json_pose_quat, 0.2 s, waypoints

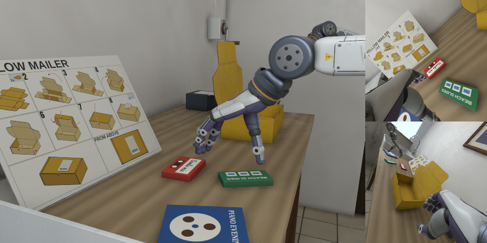R 537 -235 973, 20 24 -95, 61 73 31, 40, tips 15 19 124, 21 74 125, 4 74 125, -13 75 122, -28 77 109. L 575 494 866, 4 -2 -100, -99 13 -4, 96, tips 15 12 123, 21 -104 125, 4 -107 125, -13 -107 122, -28 -105 102. Base. Camera 415 1091 1079, 40 -89 -24, -91 -41 0
{"right": {"position": [0.537, -0.235, 0.973], "rotation": [0.051, 0.339, 0.928, 0.149], "gripper": 0.040, "thumb": [0.015, 0.019, 0.124], "index": [0.021, 0.074, 0.125], "middle": [0.004, 0.074, 0.125], "ring": [-0.013, 0.075, 0.122], "little": [-0.028, 0.077, 0.109]}, "left": {"position": [0.575, 0.494, 0.866], "rotation": [0.008, -0.659, 0.752, -0.018], "gripper": 0.096, "thumb": [0.015, 0.012, 0.123], "index": [0.021, -0.104, 0.125], "middle": [0.004, -0.107, 0.125], "ring": [-0.013, -0.107, 0.122], "little": [-0.028, -0.105, 0.102]}, "base": [0.000, 0.000, 0.000]}

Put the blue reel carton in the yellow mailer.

{"right": {"thumb": [0.015, 0.018, 0.124]}, "left": {"position": [0.574, 0.561, 0.852], "rotation": [0.007, -0.751, 0.660, -0.011], "index": [0.021, -0.106, 0.125], "middle": [0.004, -0.106, 0.126]}}
